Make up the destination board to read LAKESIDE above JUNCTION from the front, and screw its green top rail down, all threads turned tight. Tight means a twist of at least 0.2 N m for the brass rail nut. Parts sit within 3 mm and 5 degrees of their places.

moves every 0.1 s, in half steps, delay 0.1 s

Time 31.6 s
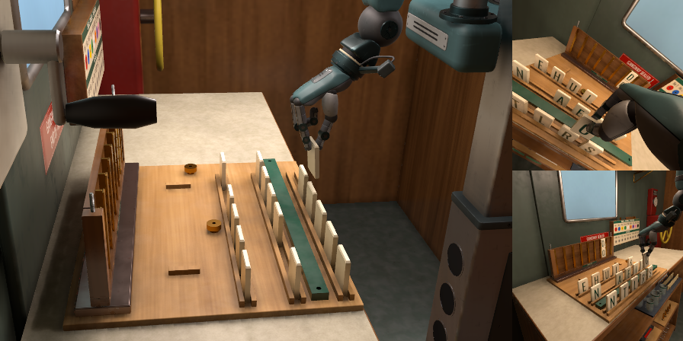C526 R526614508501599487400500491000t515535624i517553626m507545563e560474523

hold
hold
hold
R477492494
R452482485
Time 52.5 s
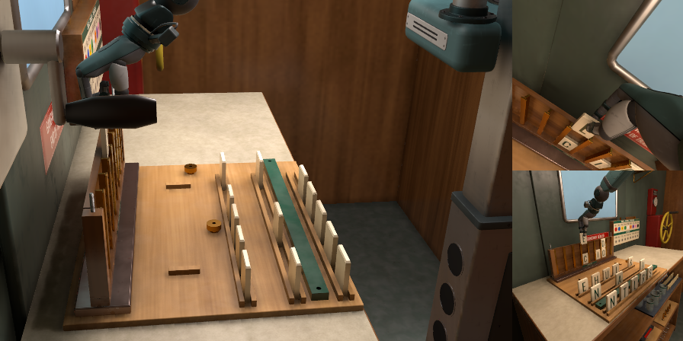C526 R439596483497599486401496490000t515536624i517554626m507545563e544505518

R503534500t501508498i500493498
R501542499t500503499i500497499
R501538499t500499500i500501500
R503522500t500496500i500503500
R501502501t500495500i500505500
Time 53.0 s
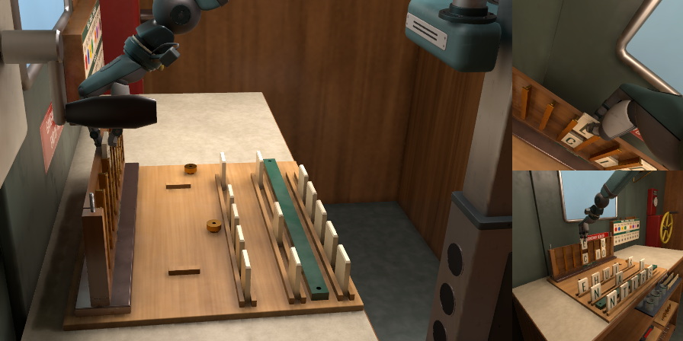C526 R440605483498599486401496490001t515534625i517556626m507545563e543510518

R511480509t500491500i499511499m500501503
R524470519500502500500t500495500i499508499m500499504
R548472540500504500500t500498500m500499508
R570486560500506500500m500500505
R583500570503504500500m499501504
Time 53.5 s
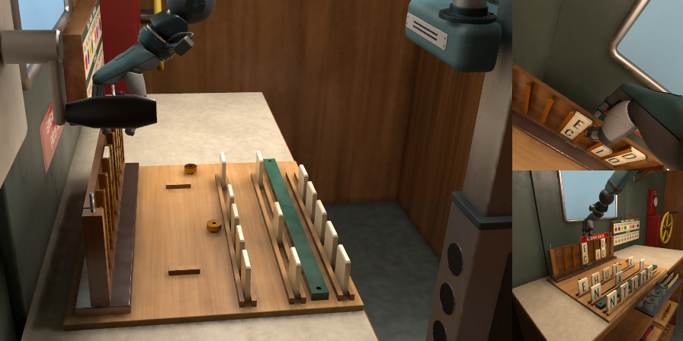C526 R446600489497599486400496492011t515528625i516565625m507544569e545501520

R586514570506502497500m499500502
R584526569509498497500m500500502
R580534567511496497500m500500502
R579538566511494497500m500500502
R579540566511494497500
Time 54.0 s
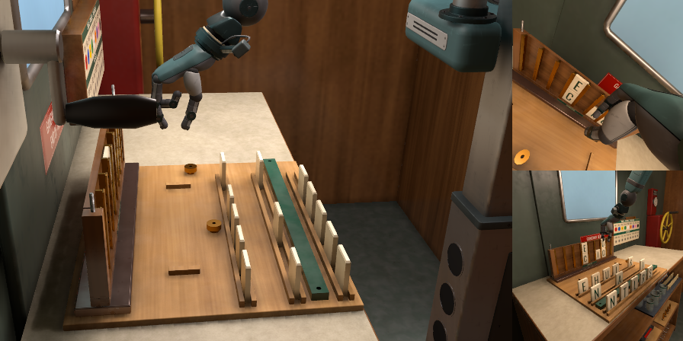C526 R467605507497600492400496491011t515528625i516565625m506544572e551486526

R581540566513494499500
R580540567513496499500m500500501
R580540567511496497500
R579538566511496497500
R577538564513496499500
